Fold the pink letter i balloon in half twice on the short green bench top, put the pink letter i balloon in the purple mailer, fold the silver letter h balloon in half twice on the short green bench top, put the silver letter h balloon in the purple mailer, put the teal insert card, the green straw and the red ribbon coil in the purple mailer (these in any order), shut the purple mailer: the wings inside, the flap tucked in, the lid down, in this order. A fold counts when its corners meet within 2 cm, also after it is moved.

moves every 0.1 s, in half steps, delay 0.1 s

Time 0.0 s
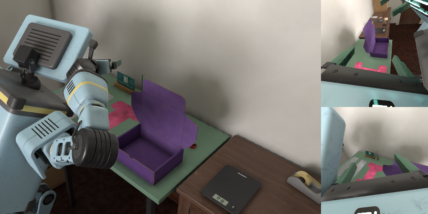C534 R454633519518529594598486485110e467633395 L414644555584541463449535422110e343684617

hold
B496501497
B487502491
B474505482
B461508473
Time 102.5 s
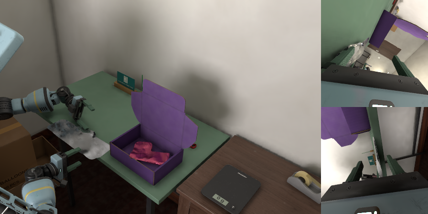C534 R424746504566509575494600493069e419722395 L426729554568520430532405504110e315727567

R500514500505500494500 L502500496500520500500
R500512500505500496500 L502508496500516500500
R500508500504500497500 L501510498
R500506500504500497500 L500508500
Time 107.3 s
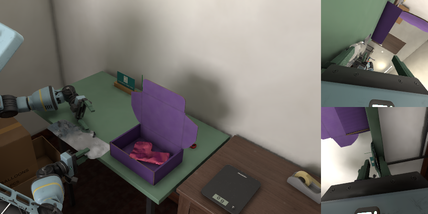C534 R432747513566503575498600498025e419722402 L427731554561520424532405501109e320724567

hold
R500500500500500500497
hold
R500500500500500500497
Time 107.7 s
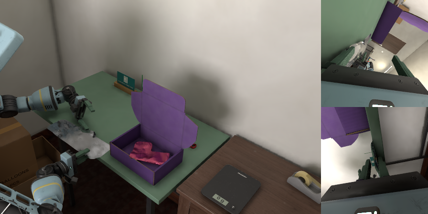C534 R432747513566503575498600498019e419722402 L427731554561520424532405501109e320724567

hold
R500500500500500500497
hold
R500500500500500500497
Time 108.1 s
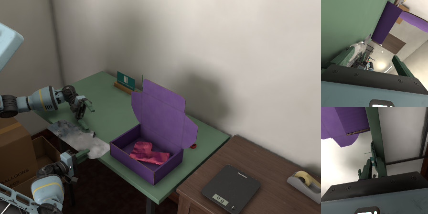C534 R432747513566503575498600498013e418722402 L427731554561520424532405501109e320724567

hold
R502502501500500500497
hold
R500500500500500500497
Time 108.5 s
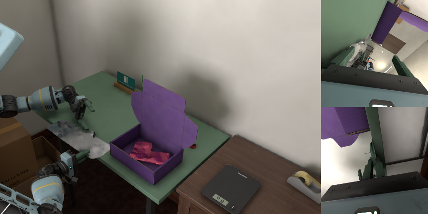C534 R432747513566503575498600498003e418722402 L427731554561520424532405501109e320724567

hold
R500500500499500502497
hold
R500500500500500500500
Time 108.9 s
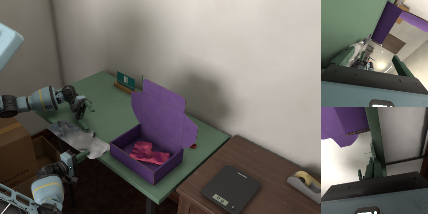C534 R432747513566503575498600497002e419722402 L427731554561520424532405501109e320724567

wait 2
R500500500500500500507
R500498500
R502496501496500503500
R502492501495500504500
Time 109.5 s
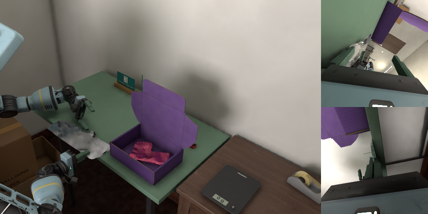C534 R432747513566505575497600496002e419722402 L427731554561520424532405501109e320724567

R501488503493500505500
R502488501493500505500
R500490500495500506500
R500496500495500504500
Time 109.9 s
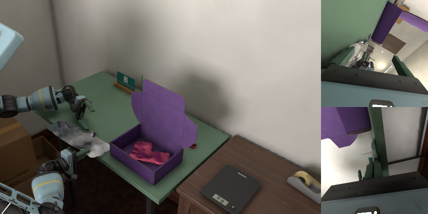C534 R432744513566511574493599492002e420720402 L427731554561520424532405501109e320724567

hold
hold
hold
hold
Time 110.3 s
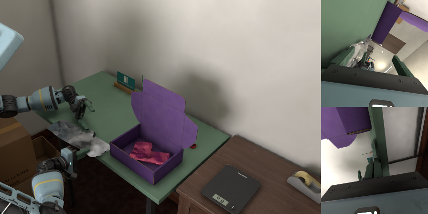C534 R432744513566512574492599491002e421719402 L427731554561520424532405501109e320724567

R500500500
hold
R500498500500500500510
R500496500500500500506
R502494501500500500508
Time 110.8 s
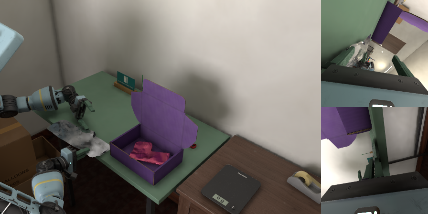C534 R432744513566512574492599491006e421719402 L427731554561520424532405501109e320724567

R502494501
R500494500
R498496499
R497498496
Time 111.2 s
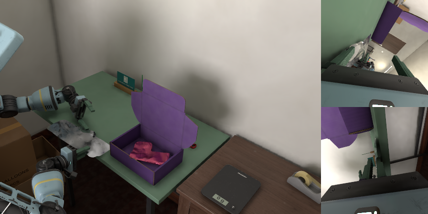C534 R432742513566512574492599491012e421719401 L427731554561520424532405501109e320724567

R495500493
R495500493 L500500500502500501500
R496500495 L500494500
R496502498500500500497e504498502 L503484499506498501500
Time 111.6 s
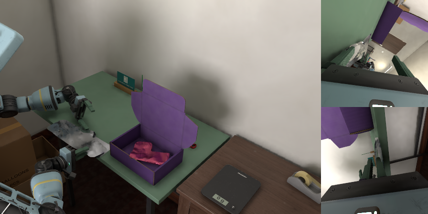C534 R431742512566512574492599491012e421719400 L427730554561521424533406500110e320724567

R496508498e501500503 L507474495511496501500
R498508499500500500497e497502501 L520476483515496501500
R498506499e497502501 L535490467519496503500
R500502500500500500497 L548500455519494503500
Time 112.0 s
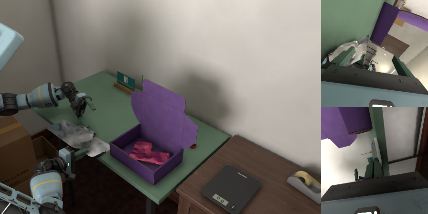C534 R431744511566512574492599491002e421719401 L432726548563532429535407489110e322722569

L550504452520492501500
L550504452520492501500
R500500500500500500507 L549504453519494503500
L548502455519494503500
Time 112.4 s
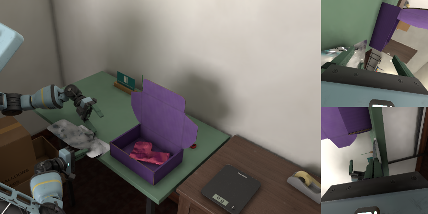C534 R431744511566512574492599491002e421719401 L443727538566542438537410478110e329720566

L547504457519494503500
L540502462517494502500
L527502474511496501500
L515500485506498501500
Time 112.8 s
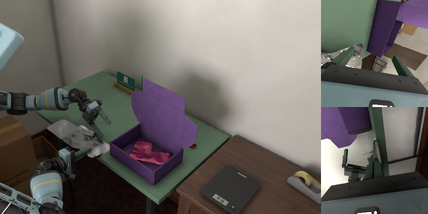C534 R431744511566512574492599491002e421719401 L450728531568549445539413470110e337718563

L505500494
hold
hold
L500508500
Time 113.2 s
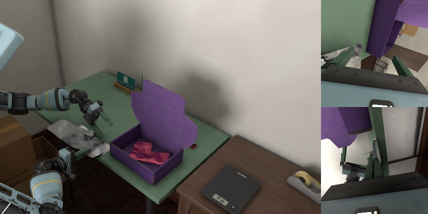C534 R431744511566512574492599491002e421719401 L451728530568550446539413469110e338718563

L500516500
L498524499
L498524499
L500518500
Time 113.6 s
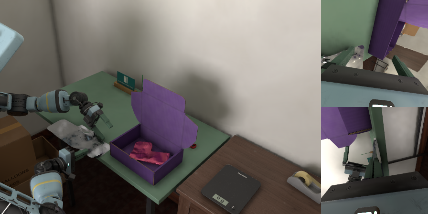C534 R431744511566512574492599491002e421719401 L451732530568550446539413469110e337719562

L500512500
L498508499
L497508496
L495508493
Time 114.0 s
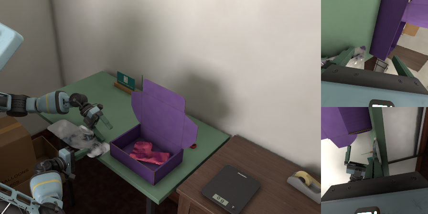C534 R431744511566512574492599491002e421719401 L451733530568549446539413469109e337720562

L491508491
L491508491
L492508494
L496508495
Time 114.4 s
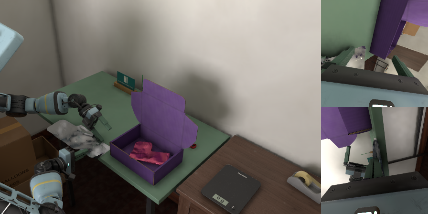C534 R431744511566512574492599491002e421719401 L449733528568549446538413469109e335720562

hold
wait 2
R500502500501500498500 L497508496
R500504500504500497500 L496506495499504502500
R500508500504500497500 L495506493499506502500
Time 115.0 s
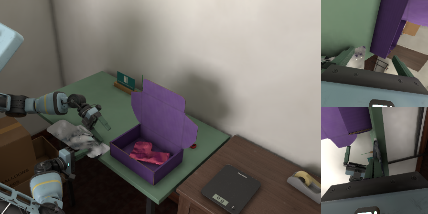C534 R431744511566510574493599492002e421720401 L449733528567549445538413468109e335720562

R500510500504500497500 L493506492500508500500
R500510500504500497500 L495506493
R500506500504500497510 L497506494499504502500
R500500500501500498507
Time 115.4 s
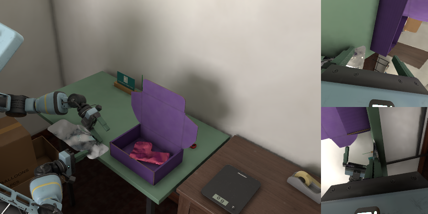C534 R431746511566507575495600495010e419721401 L448733527565549442537413467109e336720562

R502494501500500500511
R502492501
R501492498500500500509
R498496495
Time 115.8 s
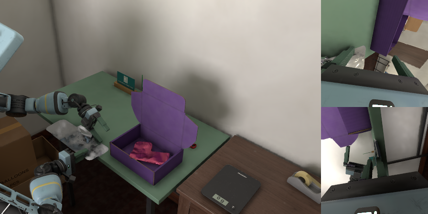C534 R431744511566507575495600495022e420721400 L448733527565549442537413467109e336720562

R493500492501500498518
R485504485
R482504479503500499523
R483510480504500497500
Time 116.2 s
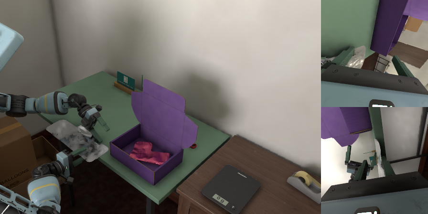C534 R428745508566506575496600496054e419722398 L448733527565549442537413467109e336720562

R488518485504500497512
R491518491e496504498
R494514495
hold
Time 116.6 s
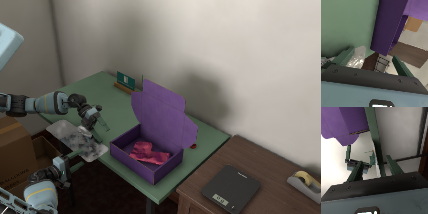C534 R426748506566504575498600497066e417723397 L448733527565549442537413467109e336720562

hold
hold
L498500499
L498494499
L495484497
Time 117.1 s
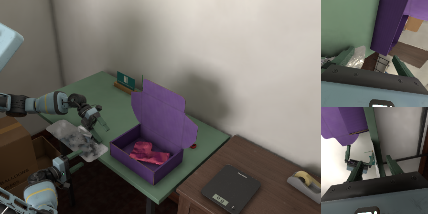C534 R426748506566504575497600497066e417723397 L448732527565550442537413467110e336720562

L488476496
L474482493
L461494489
L456502486
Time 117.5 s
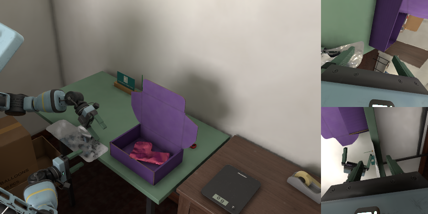C534 R426748506566504575497600497066e417723397 L442729525565550442537413467110e331721565

L459506488
L474512493500500500500
L490518497
R501502498 L499516497
